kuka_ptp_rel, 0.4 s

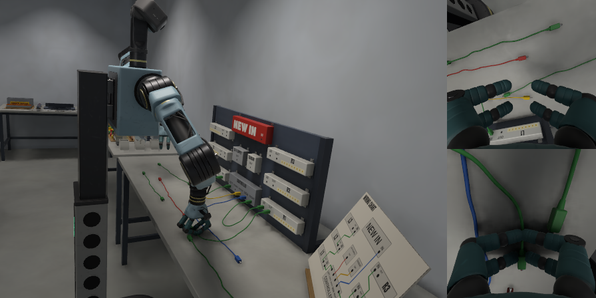R joints 20 56 -79 117 32 -66 -119, 244 -190 -8, 0 2 -100, -99 -15 0, 0, tips 19 -5 107, 19 6 108, -19 11 107, -19 -11 108. L joints -6 120 -38 130 89 -36 -75, 284 407 172, 2 -1 -100, 29 96 -1, 24, tips 19 20 109, 19 -20 109, -19 -20 109, -19 20 109. Torso joints 806. Base. Camera -184 -1214 589, 44 87 -22, 90 -43 9

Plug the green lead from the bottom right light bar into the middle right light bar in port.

R: PTP_REL {A1 1.06, A2 2.66, A3 2.13, A4 5.71, A5 2.42, A6 -3.86, A7 3.54}
R: SET_index({index_x 0.0, index_y -0.9, index_z -0.5})
L: PTP_REL {A1 0.00, A2 0.02, A3 -0.04, A4 0.03, A5 -0.06, A6 0.04, A7 0.05}
L: GRIP(24.2)
